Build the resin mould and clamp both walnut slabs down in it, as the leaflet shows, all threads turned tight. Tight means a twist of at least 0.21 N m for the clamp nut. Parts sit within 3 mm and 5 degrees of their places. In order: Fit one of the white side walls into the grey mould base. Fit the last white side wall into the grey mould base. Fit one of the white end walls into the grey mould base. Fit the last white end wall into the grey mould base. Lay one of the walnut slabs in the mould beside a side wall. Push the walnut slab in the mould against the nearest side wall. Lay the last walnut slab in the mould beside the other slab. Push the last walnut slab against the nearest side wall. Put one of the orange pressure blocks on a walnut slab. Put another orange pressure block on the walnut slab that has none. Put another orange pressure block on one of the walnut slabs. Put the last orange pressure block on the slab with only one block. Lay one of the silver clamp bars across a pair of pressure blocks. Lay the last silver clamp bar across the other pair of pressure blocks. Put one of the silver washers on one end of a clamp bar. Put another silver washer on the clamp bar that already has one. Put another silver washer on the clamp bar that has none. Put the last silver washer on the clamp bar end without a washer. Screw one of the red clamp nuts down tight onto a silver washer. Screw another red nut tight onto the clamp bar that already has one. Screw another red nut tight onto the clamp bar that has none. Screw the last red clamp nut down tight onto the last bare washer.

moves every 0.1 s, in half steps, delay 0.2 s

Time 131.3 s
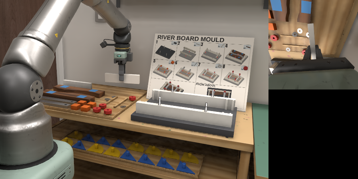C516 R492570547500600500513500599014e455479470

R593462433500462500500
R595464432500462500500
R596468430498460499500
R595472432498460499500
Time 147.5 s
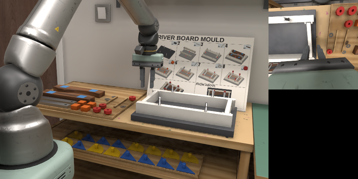C516 R509566512500600500403500525025e465464446

R391502568500444500500
R391508568500444500500
R391512568500444500500
R392514566500444500500
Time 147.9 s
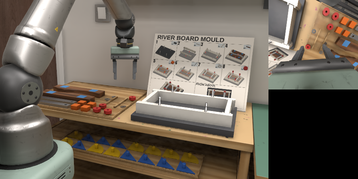C516 R485565527500600500402500482065e460465452

R392518566502444501500
R392522566502444501500
R394528567500446500500
R394530567500446500500
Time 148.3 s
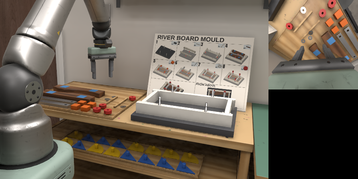C516 R460569542500600500419500442065e455471463

R399532563502448501500
R408536558502452501500
R431540543500464500500
R463540524500480500500
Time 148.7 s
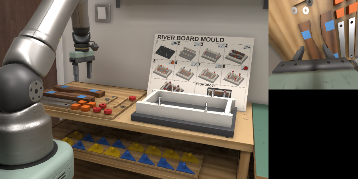C516 R437575557500600500449500414065e448483476

R489528508
R497512501
hold
hold
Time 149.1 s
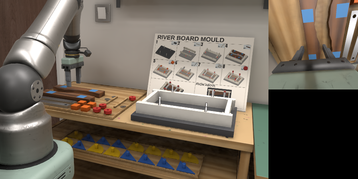C516 R430583562500600500461500408065e446488481

hold
R500508500
R500516500
R500524500
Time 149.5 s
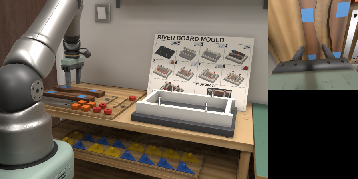C516 R430583562500600500461500408065e446488481

R500524500
R499518502
R500510500
hold
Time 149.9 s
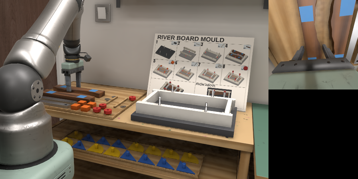C516 R430588562500600500461500408065e446490482

R500500500
R500500500502500501460
R500500500500500500460
R500498500500500500460
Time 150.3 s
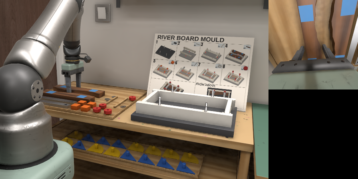C516 R430589562500600500461500408065e447490482

R499500502500500500490
R500498500500500500490
R500498500500500500490
hold
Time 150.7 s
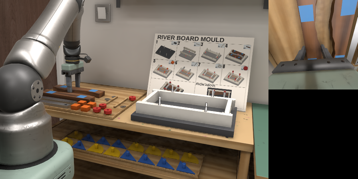C516 R430589562500600500461500408053e446490482

R500500500
hold
R500496500
R503480499
R512462495
R541448481
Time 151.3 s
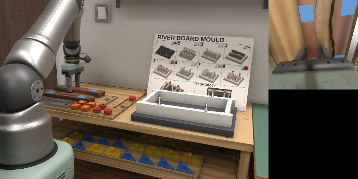C516 R430588562500600500461500408053e447490482

R571442466
R591448457e551456448
R600458452
R607464449
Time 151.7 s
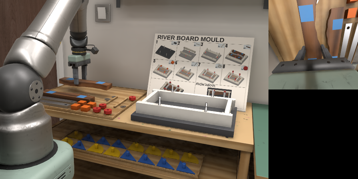C516 R444575555500600501461500408053e454480473

R605464448500498500500
R607468449
R609470448
R609472448
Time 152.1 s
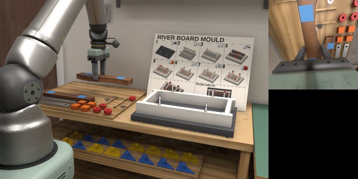C516 R468568544500600501462501408053e464473460

R609476448498500499500
R609480448
R611482449
R611486449
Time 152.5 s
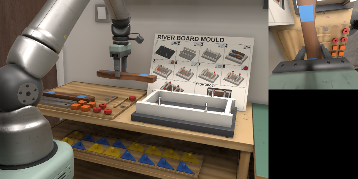C516 R492563532500600500462500408053e472470450

R609490448
R610494446
R612496447
R612500447500498500500
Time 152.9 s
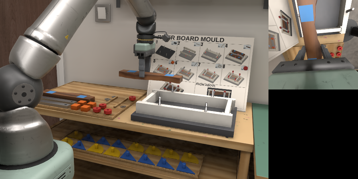C516 R517560520500600500462500408053e480470444

R609500448
R601506451
R587514457
R556524474
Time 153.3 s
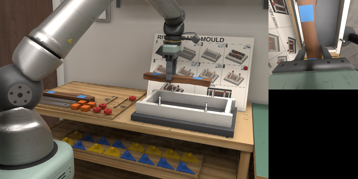C516 R541561508499600500463500407053e490475439

R523528489
R506516496
R501504498
hold
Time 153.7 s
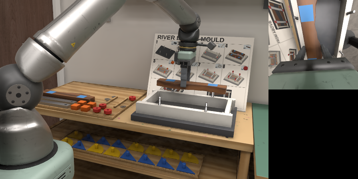C516 R549566504500600500463500407053e494479439

hold
hold
R500512500
R500526500
R500540500
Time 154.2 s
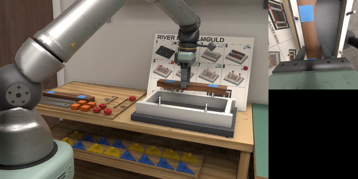C516 R549567504500600500463500407053e494479439

R500548500
R500554500
R500550500
R500538500
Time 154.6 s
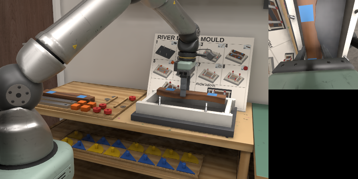C516 R549577504500600500463500407053e497483440

R500526500
R500514500
R500506500
hold
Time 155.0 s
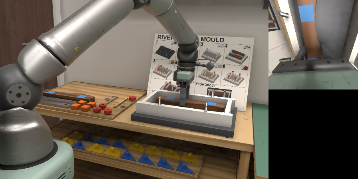C516 R549584504500600500463500407053e498485441

hold
R498502499500500500510
R498502499500500500504
hold
hold
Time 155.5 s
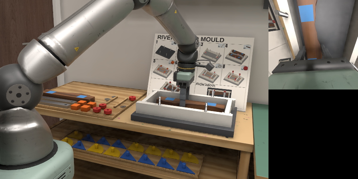C516 R549584504500600500463500407063e498485441

R500488500
R500466500
R506464488
R516486463
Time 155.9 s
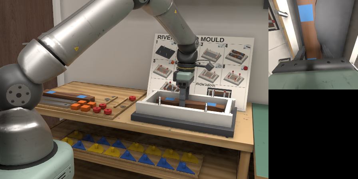C516 R549582504500600500463500407057e497484441

R521504450500500500460
R519504454500500500460
R514500469500500500460
R507500486500500500489
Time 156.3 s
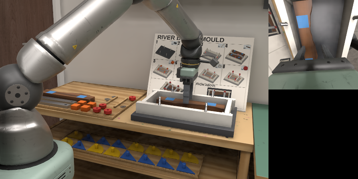C516 R552579496500600500462500407040e498481435

hold
hold
R500500500500500500487
hold
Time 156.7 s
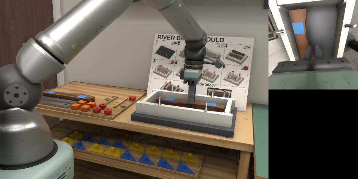C516 R554579494500600500463500407014e498481434

hold
hold
R499510502
R499526502
R500528504
